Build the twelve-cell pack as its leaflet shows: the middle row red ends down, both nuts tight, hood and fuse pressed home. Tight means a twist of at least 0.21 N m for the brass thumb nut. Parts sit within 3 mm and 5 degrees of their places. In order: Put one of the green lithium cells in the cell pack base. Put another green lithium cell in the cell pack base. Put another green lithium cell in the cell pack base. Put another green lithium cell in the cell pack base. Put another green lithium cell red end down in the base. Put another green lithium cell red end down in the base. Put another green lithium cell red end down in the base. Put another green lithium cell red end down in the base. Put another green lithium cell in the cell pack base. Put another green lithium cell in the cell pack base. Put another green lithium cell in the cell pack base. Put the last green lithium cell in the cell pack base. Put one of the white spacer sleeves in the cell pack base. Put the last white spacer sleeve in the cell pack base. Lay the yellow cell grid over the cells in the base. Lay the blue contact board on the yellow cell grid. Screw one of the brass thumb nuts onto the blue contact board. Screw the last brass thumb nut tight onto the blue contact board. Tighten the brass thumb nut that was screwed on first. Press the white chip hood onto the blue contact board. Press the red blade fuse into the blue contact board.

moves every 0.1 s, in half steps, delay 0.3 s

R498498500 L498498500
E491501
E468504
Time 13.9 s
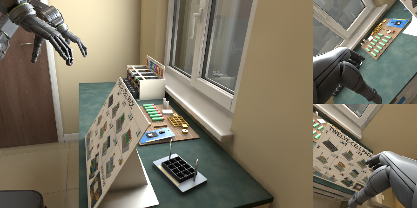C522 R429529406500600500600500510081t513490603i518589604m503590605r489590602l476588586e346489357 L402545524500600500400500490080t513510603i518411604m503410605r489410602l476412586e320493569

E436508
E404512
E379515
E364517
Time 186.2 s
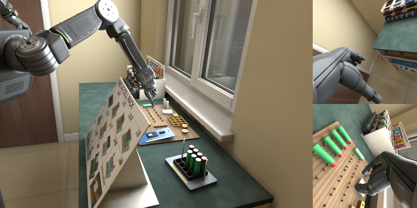C522 R501598511537592509480499598014t513521605i513558605m506536562r492534555l482533550e447498482 L333533542500600500472500404080t513510603i518411604m503410605r489410602l476412586e260480481

R467544586
R478536562
R488522536
hold
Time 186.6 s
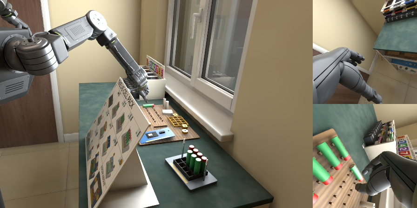C522 R492603531543589513470501595014t513521605i513558605m506536562r492534555l482533550e435509491 L332533542500600500472500404080t513510603i518411604m503410605r489410602l476412586e260481481

R499502504
hold
hold
hold
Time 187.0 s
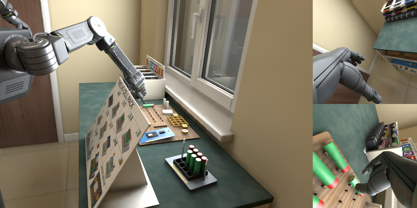C522 R489608539544589514469500595014t513521605i513558605m506536562r492534555l482533550e434513493 L333533542500600500472500404080t513510603i518411604m503410605r489410602l476412586e260481481

hold
R503498497
hold
R503498497
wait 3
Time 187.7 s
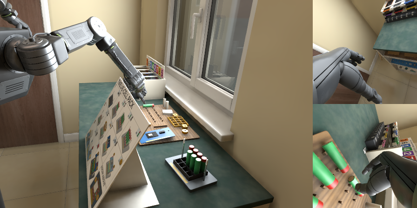C522 R489608539544588515469500595014t513521605i513558605m506536562r492534555l482533550e434514493 L332533542500600500472500404080t513510603i518411604m503410605r489410602l476412586e260481481

R501514496
R501526496
R503536497501502498500
R503534497
R501524496
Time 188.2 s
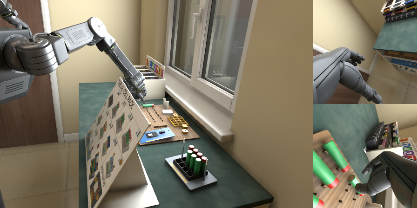C522 R490609539544588515469500595014t513521605i513558605m506536562r492534555l482533550e434514493 L332533542500600500472500404080t513510603i518411604m503410605r489410602l476412586e260481481

R499512498500500500500
hold
hold
hold
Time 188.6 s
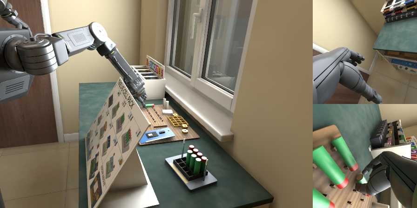C522 R490614539545588514469500595014t513521605i513558605m506536562r492534555l482533550e435519493 L333533542500600500472500404080t513510603i518411604m503410605r489410602l476412586e260481481

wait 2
Rt500501500i500495500
hold
Ri500495500
Rt500502500i500499500
Rt500505499i500497499m500500499r500500499l500500499
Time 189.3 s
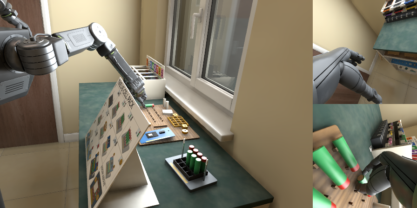C522 R490615539545588514469500595013t513521605i513556605m506536562r492534555l482533550e435519494 L332533542500600500472500404080t513510603i518411604m503410605r489410602l476412586e260481481

Rm500500498r500500498l500500498
Rt500505499i500496499
Rm500500498r500500498
hold
Rl500501499
hold
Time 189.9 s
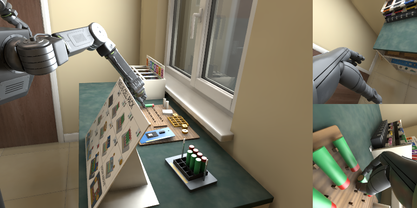C522 R490615539545588514469500595009t513523604i513553605m506537560r492534553l482533548e435519494 L332533542500600500472500404080t513510603i518411604m503410605r489410602l476412586e260481481

hold
R495498496
R489498495
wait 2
R497500495
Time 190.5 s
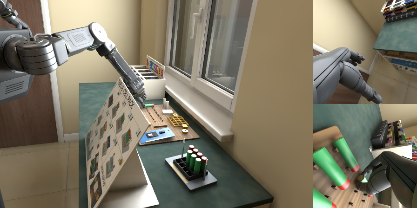C522 R490615539545588514469500595009t513523604i513552605m506537559r492534552l482534547e434519494 L332533542500600500472500404080t513510603i518411604m503410605r489410602l476412586e260481481

hold
hold
hold
hold
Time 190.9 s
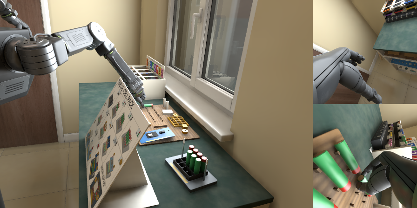C522 R489615539545588514469500595008t513524604i513552605m506537559r492534552l482534547e433519494 L332533542500600500472500404080t513510603i518411604m503410605r489410602l476412586e260481481

hold
R498498499
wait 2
Rt500502500i500499500
R501498498t500501500i500499500
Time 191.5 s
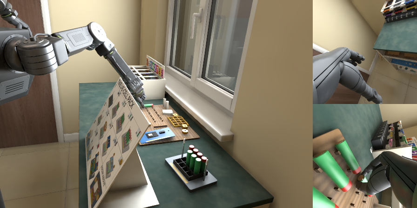C522 R488615538545588514469500595008t513524604i513552605m506537559r492534552l482534547e433519494 L332533542500600500472500404080t513510603i518411604m503410605r489410602l476412586e260481481

Rt500499500i500501500
R502500499t500498500i500502500
Rt500497500i500503500
hold
Rt500499500i500503500m500500501r500500501l500500501
Rm500500502r500500502l500499502
Rt500504500i500497500m499500503r500500503l500499503
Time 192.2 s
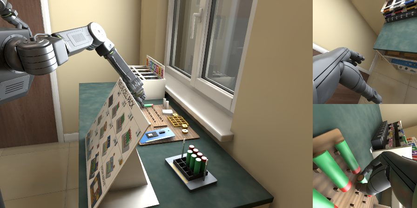C522 R489615539545588514469500595012t513521605i513555605m506537559r492534552l482534547e433519494 L332533542500600500472500404080t513510603i518411604m503410605r489410602l476412586e260481481

Rt500506500
Rt500506500i500495500
Rt500501500i500495500
Ri500495500
Rt500505499i500497499m500500499r500500499l501500499
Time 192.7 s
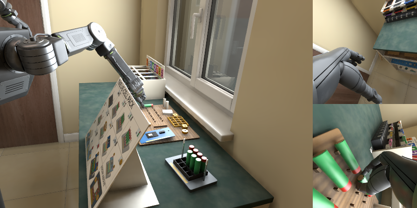C522 R489615539545588514469500595009t513523605i513554605m505536562r492534555l482533550e433519494 L332533542500600500472500404080t513510603i518411604m503410605r489410602l476412586e260481481

Rr500500498l501500498
Rm500500498
Rr500500498
hold
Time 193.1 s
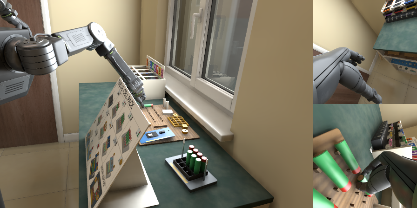C522 R489615539545588514469500595008t512524605i513551606m505537562r492534555l482533550e433519494 L332533542500600500472500404080t513510603i518411604m503410605r489410602l476412586e260481481

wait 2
R499496498
R501494498
R501492498
R502486499
R504482499e505484495
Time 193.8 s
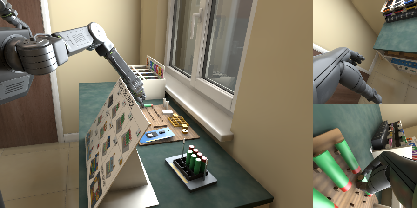C522 R489615538545588514469500595007t512525605i513552605m505537560r492534553l482533548e433519494 L332533542500600500472500404080t513510603i518411604m503410605r489410602l476412586e260481481

R508474500
R512468503
R517464505
R521464506
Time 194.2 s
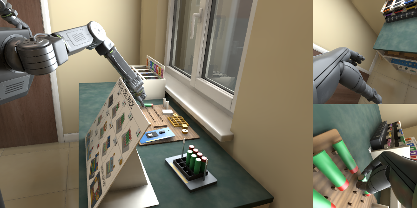C522 R489613539545588514469500595007t513525605i513552605m505537560r492534553l482533548e433518494 L332533542500600500472500404080t513510603i518411604m503410605r489410602l476412586e260481481

R526466505e505490495
R529468506e502500499
R531472507
R529476508501500498500
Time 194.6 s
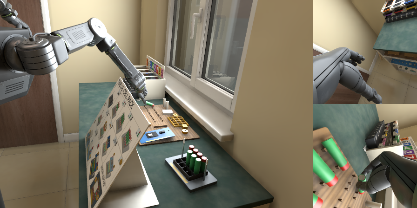C522 R491608540545588514469500595007t513525605i513552605m505537560r492534553l482533548e435514493 L332533542500600500472500404080t513510603i518411604m503410605r489410602l476412586e260480481

R521472506503506488500e499488498
R510466503506510479500e484476499
R500462500508514473500e470470502
R497464497508514473500e468474503
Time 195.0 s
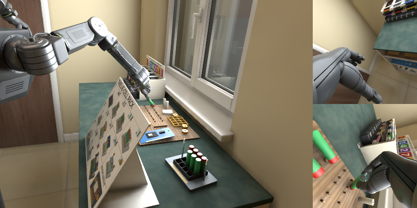C522 R496604541545588514469500595007t512525605i513552605m505537560r492534553l482533548e436514492 L332533542500600500472500404080t513510603i518411604m503410605r489410602l476412586e260481481

R497476497505510481500
R499486498
hold
hold
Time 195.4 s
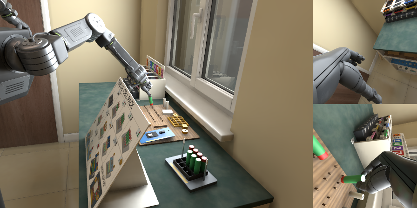C522 R498598542556582514475500597007t512525605i513553605m505537560r492534553l482533548e432510492 L332533542500600500472500404080t513510603i518411604m503410605r489410602l476412586e260481481

hold
hold
R505476474499506502500t500505498i501495498m500500498l500501499
R514456452499510504500t500507498i501493498r500501498e507450481
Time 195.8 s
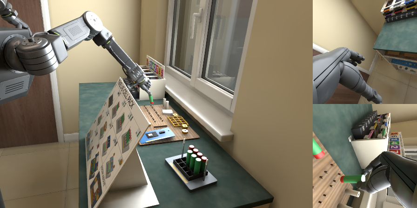C522 R498597542560579514477500597007t512525605i513553605m505537560r492534553l482533548e430509493 L333533542500600500472500404080t513510603i518411604m503410605r489410602l476412586e260480481

R522438423498516506500m500500497r500500498l500500498e513428470
R528436402500518506500r500500498l500500498e519422462
R533444385500520508500m500500497r500500498
R536456375500520508500t501507498l500501499e515452471
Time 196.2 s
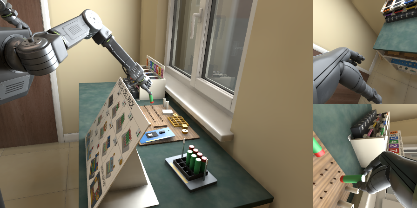C522 R498595540560579513479500598007t512525605i513552605m505537559r492534553l482533548e430506492 L333533542500600500472500404080t513510603i518411604m503410605r489410602l476412586e260480481

R538468367500520508500e512470480
R538472365500520508500e510484488
R539476363500522508500e507500498
R537478363500520508500e509516505
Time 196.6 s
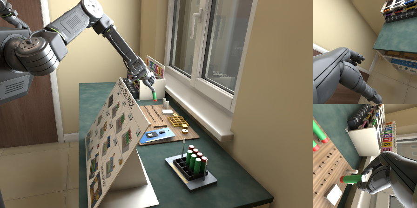C522 R502586525558581507488499599006t512525605i513552605m505537556r492534550l482534546e433495486 L332533542500600500472500404080t513510603i518411604m503410605r489410602l476412586e260481481

R537480361500520506500
R539480363500520506500
R539484361500520506500
R539488363500518506500e567488461
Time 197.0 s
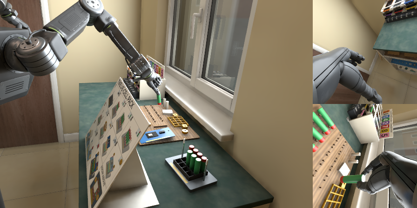C522 R509581501555584501501499600006t512526604i513552605m505537555r492535550l482534545e434493485 L333533542500600500472500404080t513510603i518411604m503410605r489410602l476412586e260481481

R539492361500518506500e573488454
R539494363500518506500e577492449
R537496363500518506500e576498445
R537496363500518506500e575502442
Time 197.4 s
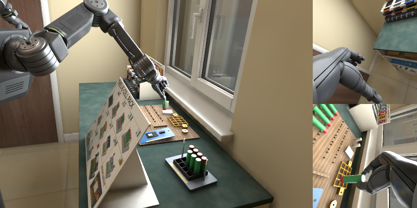C522 R515579479551586496511498599006t512526604i513552605m505537555r492535550l482534545e442493481 L333533542500600500472500404080t513510603i518411604m503410605r489410602l476412586e260481481

R537498361501516504500e576506438
R537498363501516504500e576500424
R537498363503516505500e573502419
R536500365502518507500e567508419
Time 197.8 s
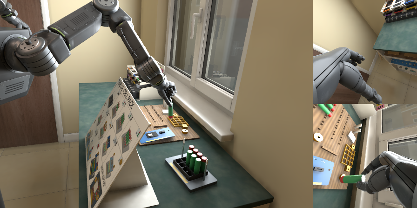C522 R522578457548587491520498598006t512526604i513552605m505537555r492535550l482534545e455492473 L333533542500600500472500404080t513510603i518411604m503410605r489410602l476412586e260481481

R535500369502518507500e561516424
R533502376500518506500e553520430
R529502392501518504500
R524502409501516502500
